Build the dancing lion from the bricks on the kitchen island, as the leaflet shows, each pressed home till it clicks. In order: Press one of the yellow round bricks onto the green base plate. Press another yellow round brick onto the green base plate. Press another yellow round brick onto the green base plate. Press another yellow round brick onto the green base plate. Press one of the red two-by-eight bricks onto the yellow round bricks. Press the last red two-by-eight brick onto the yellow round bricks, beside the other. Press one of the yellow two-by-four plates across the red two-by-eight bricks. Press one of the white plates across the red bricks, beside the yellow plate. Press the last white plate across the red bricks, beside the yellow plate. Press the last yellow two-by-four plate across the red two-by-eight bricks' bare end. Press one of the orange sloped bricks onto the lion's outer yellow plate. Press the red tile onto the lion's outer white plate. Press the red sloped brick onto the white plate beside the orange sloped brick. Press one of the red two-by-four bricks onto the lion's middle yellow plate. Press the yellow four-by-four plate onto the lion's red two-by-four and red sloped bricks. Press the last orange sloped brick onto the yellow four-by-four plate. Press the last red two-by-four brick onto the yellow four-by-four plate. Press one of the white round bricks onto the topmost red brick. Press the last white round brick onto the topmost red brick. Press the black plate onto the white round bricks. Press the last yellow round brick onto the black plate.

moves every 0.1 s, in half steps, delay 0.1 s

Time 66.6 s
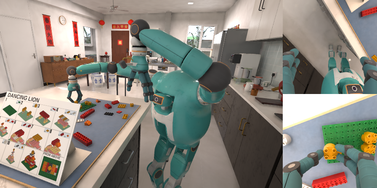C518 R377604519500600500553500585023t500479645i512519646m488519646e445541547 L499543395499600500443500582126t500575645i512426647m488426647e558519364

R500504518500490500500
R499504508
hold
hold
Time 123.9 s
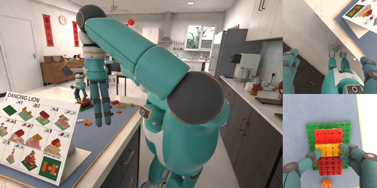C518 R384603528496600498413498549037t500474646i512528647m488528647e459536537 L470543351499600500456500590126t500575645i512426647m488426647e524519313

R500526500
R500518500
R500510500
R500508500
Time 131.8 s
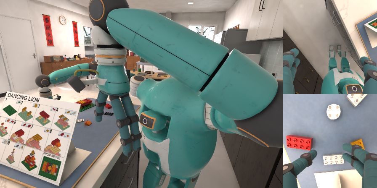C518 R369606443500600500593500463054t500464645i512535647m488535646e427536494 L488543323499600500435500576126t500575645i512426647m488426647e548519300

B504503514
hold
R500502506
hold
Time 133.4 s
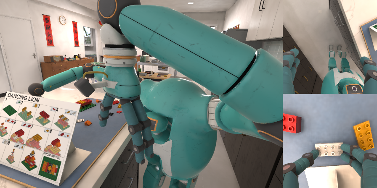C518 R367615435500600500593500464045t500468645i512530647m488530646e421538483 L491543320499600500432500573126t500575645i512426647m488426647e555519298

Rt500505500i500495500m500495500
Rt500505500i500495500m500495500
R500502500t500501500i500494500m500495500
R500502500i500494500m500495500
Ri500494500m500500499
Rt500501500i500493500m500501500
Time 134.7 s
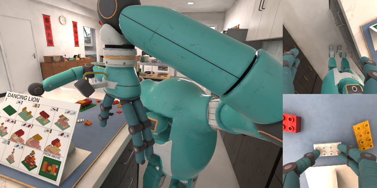C518 R367614434500600500593500464037t500470646i512524648m488525647e421538483 L491543319499600500432500573126t500575645i512426647m488426647e555519298

R498482504
R498472510
R494464527500496500500
R489460542500494500500
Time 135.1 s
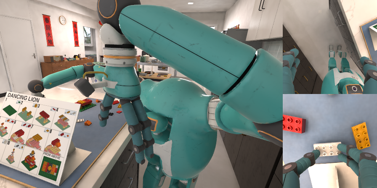C518 R367610436500600500594500465037t500470646i512524648m488525647e422537484 L491543320499600500432500573126t500575645i512426647m488426647e555519298

R484458558500492500500
R484458570502488499500
R485462568502488499500
R487470559500490500500
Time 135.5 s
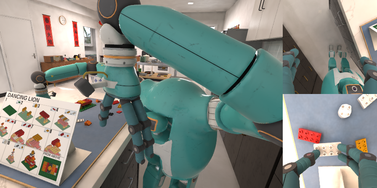C518 R364601449500600500596500472037t500470646i512524648m488525647e425535490 L491543320499600500432500573126t500575645i512426647m488426647e555519298

R490480543500494500500
R492488528500496500500
R496494514
hold
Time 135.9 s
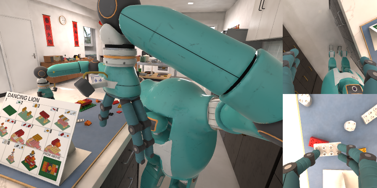C518 R362597458500600500597500476037t500471646i512524648m488525647e427534493 L491543320499600500432500573126t500575645i512426647m488426647e555519298

hold
hold
B498498495
B492493482
B483487465
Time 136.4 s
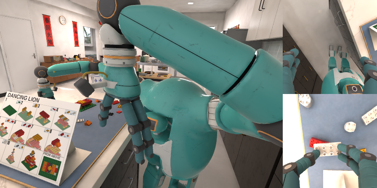C518 R362596459500600500597500476037t500471646i512524648m488525647e428534494 L491543320499600500432500573126t500575645i512426647m488426647e554519298

B476482450
B471479440
B470478437
B472480441
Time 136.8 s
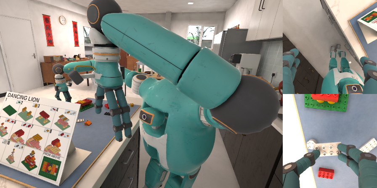C518 R372596495500600500593500463037t500471646i512524648m488525647e442533521 L480543340499600500443500582126t500575645i512426647m488426647e540519309

B477483451
B484488466
B493495484
hold
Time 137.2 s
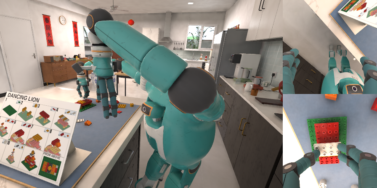C518 R388597533499600499586500449037t500471646i512524648m488525647e461534547 L472543363499600499456500590126t500575645i512426647m488426647e526519323

hold
R499500496502500499500
hold
hold
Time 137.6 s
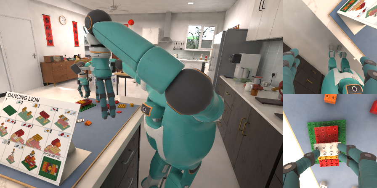C518 R389597533500600500586500449037t500471646i512524648m488525647e462534548 L472543362499600500456500590126t500575645i512426647m488426647e526519323

hold
R499500498
hold
hold
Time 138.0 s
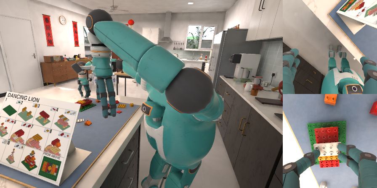C518 R389597533500600500586500449037t500471646i512524648m488525647e462534548 L472543363499600500456500590126t500575645i512426647m488426647e526519323

R500504503
R501510504
R501518504
R501522504500498497500
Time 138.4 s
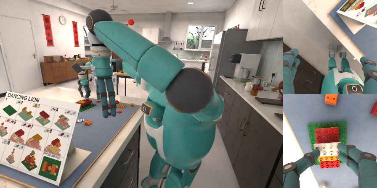C518 R389598534500600500586500449037t500471646i512524648m488525647e462534548 L472543363499600500456500590126t500575645i512426647m488426647e526519323

R500520503
R500516500500500500500
R500508500
hold
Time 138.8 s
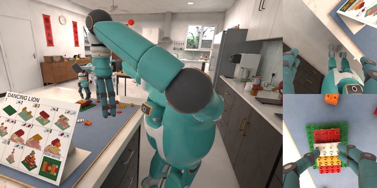C518 R389602534501600500586499449037t500471646i512524648m488525647e461535548 L472543363499600500456500590126t500575645i512426647m488426647e526519323

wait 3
Rt500528489i500477491m500481493
Rt500532486i500473489m500477491
R499500498t500533486
hold
R499502498
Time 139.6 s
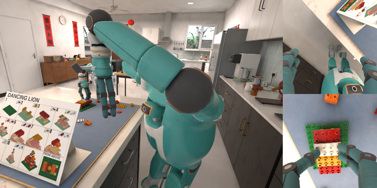C518 R389602534501600500586499449037t500471646i512524648m488525647e461535548 L472543363499600500456500590126t500575645i512426647m488426647e526519323

R499506498
R499512498
R500518500
R500526500
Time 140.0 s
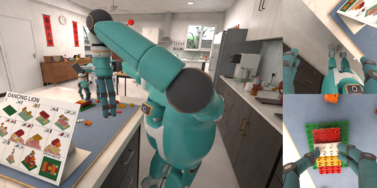C518 R389603534501600500586500449037t500471646i512524648m488525646e461535547 L472543363499600500456500590126t500575645i512426647m488426647e526519324

R500532500
R500534500
R500534500
R500532500
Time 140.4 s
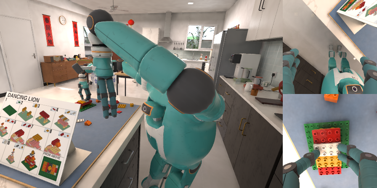C518 R389603534500600500586500449037t500470646i512524647m488524646e461535548 L472543363499600500456500590126t500575645i512426647m488426647e526519324

R498526501
R498518501
R498510501
R500508500
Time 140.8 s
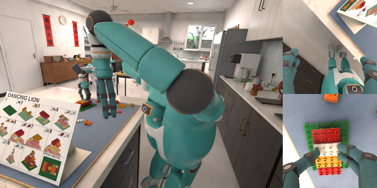C518 R389604534501600501586500449037t500470646i512524647m488524646e461536547 L472543363499600500456500590126t500575645i512426647m488426647e526519323

R500506500
hold
hold
hold
hold
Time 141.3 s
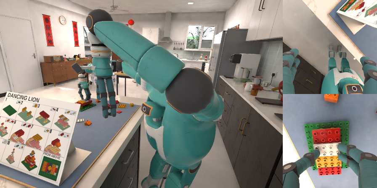C518 R389603534501600500586500449037t500470646i512524647m488524646e461535548 L472543363499600500456500590126t500575645i512426647m488426647e526519323

Rt500530488i500476491m500479493
R500504500t500517495i500489496m500491497
R500502500t500502499i500504499m500504500
Rt500496500i500509500m500509500
R500500500t500494500i500510500m500509500
R499496498
R500490494500498500500i500503500m500503500
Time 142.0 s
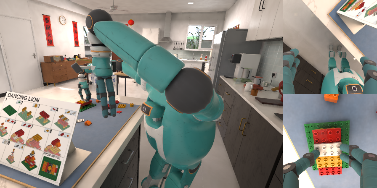C518 R389604534501600500586499449045t500468645i512531647m488531646e461535548 L472543363499600500456500590126t500575645i512426647m488426647e526519323

R503484485500494500500t500497500i500502500m500502500
R506482471500488500500t500498500
R510486454500480500500t500499500
R513496436500474500500
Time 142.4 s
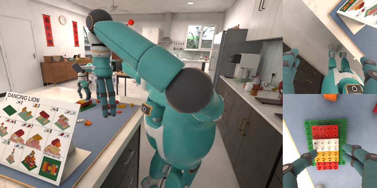C518 R389600530501600500588500453053t500464645i512534646m488534646e461535548 L472543363499600500456500590126t500575645i512426647m488426647e526519324

R516506420500468500500
R516510415500466500500
R518512413499464498500
R518512411499464498500
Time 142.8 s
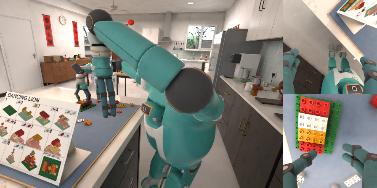C518 R392601514500600501597500474054t500464645i512535646m488534646e459534546 L472543363499600500456500590126t500575645i512426647m488426647e526519324

R518512413500464500500e478498474
R518512413498462501500e477494470
R518512413499462498500e474500467
R518510413499464498500e471506464
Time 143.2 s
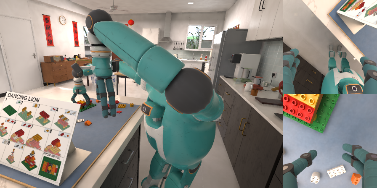C518 R396603495500600501600500503054t500464645i512535646m488534646e454534540 L472543363499600500456500590126t500575645i512426647m488426647e526519323

R519514415500466500500
R514510424498470501500
R512508437500476500500
R509506455500482500500
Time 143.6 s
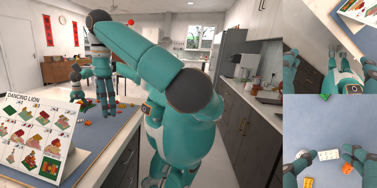C518 R400605477500600500596500528054t500464645i512535646m488534646e448536532 L472543363499600500456500590126t500575645i512426647m488426647e526519324

R505504472499488498500
R502502487
hold
hold
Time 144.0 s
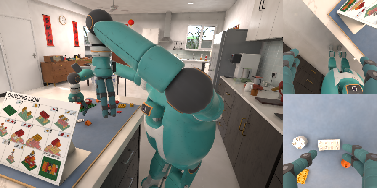C518 R401606470500600500593500537054t500464645i512535646m488534646e446537528 L472543363499600500456500590126t500575645i512426647m488426647e526519324

R500506500
R498514501
R497524500500502500500
R497530500
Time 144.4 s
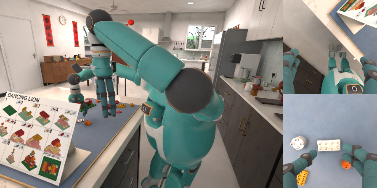C518 R401608470501600500593499537054t500464645i512535646m488534646e445537528 L472543363499600500456500590126t500575645i512426647m488426647e526519324

R498530501
R500526500t500504500i500496500m500496500
R500518500t500505500i500495500
R500510500m500495500
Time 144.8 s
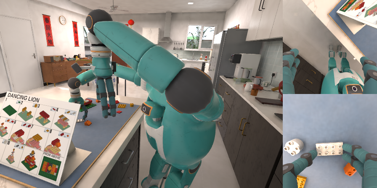C518 R401614470501600500593500536051t500465645i512533647m488533646e445540528 L472543363499600500456500590126t500575645i512426647m488426647e526519323

R500504500t500505500i500495500m500495500
Rt500505500i500495500
Rt500505500i500495500m500496500
Rt500505500i500495500m500495500
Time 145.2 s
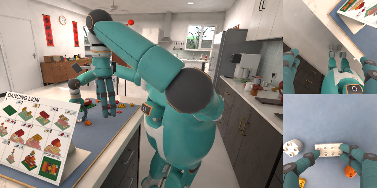C518 R401615470500600500593500536041t500471645i512529647m488529646e444540528 L472543363499600500456500590126t500575645i512426647m488426647e526519324

Rt500505500i500495500
Rt500505500i500495500m500495500
Rt500501500i500499500m500499500
Rt500507498i500494499m500495499
Rt500514495i500489497m500490497
Rt500519493i500485495m500486496
hold
R500502500
R500500500
R500496500
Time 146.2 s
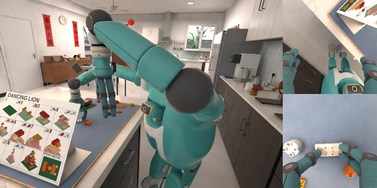C518 R401615470501600500593499536037t500473646i512527647m488527647e444540527 L472543363499600500456500590126t500575645i512426647m488426647e526519323

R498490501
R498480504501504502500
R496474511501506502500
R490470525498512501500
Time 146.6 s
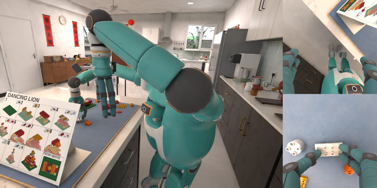C518 R400612470500600500594500534037t500473646i512527647m488527647e445539528 L472543363499600500456500590126t500575645i512426647m488426647e526519323

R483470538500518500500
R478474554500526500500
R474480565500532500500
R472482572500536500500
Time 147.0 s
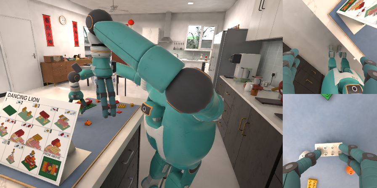C518 R396606480500600500598500519037t500473646i512527647m488527647e448537532 L472543363499600500456500590126t500575645i512426647m488426647e526519324

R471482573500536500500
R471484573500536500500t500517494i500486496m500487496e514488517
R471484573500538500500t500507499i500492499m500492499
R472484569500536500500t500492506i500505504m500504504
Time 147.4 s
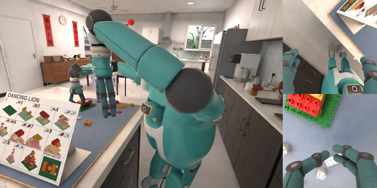C518 R390602496500600500600500491004t500492639i512512643m488514643e451535537 L472543363499600500456500590126t500575645i512426647m488426647e526519323

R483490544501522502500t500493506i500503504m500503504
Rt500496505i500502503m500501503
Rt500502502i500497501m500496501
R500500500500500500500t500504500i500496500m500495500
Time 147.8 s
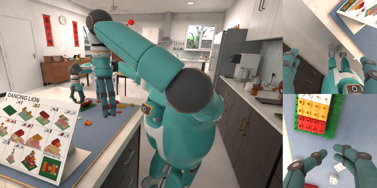C518 R387600504500600500598500478011t500486645i512514646m488515647e453535539 L472543363499600500456500590126t500575645i512426647m488426647e526519323

Rt500495500i500503500m500502500
R500498500t500486500i500512500m500512500
R500494500t500478500i500521500m500521500
R500488500i500517500
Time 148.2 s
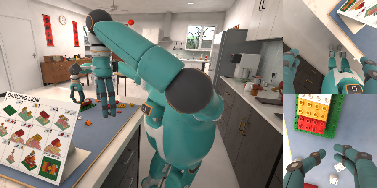C518 R387600504500600500598500478022t500480646i512519647m488519647e453535539 L472543363499600500456500590126t500575645i512426647m488426647e526519323

R500482500
R500478500
R500476500
R500478500
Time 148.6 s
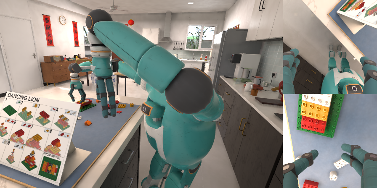C518 R387596504500600500598500478049t500466646i512533647m488533647e453534539 L472543363499600500456500590126t500575645i512426647m488426647e526519323

R500482500
R500486500
R500490500
hold
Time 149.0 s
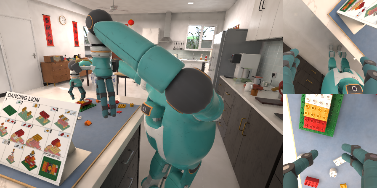C518 R387592504500600500598500478050t500466646i512533647m488533647e454533539 L472543363499600500456500590126t500575645i512426647m488426647e526519323

hold
hold
R502504493502496499500t500498500i500502500m500502500
R504510483502490499500
R508516472500484500500
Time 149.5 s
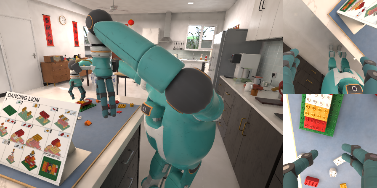C518 R387592503500600500598500479051t500466646i512533647m488533647e453533538 L472543363499600500456500590126t500575645i512426647m488426647e526519323

R510522462500478500500
R512528450500470500500
R514532443500464500500
R516532442500464500500
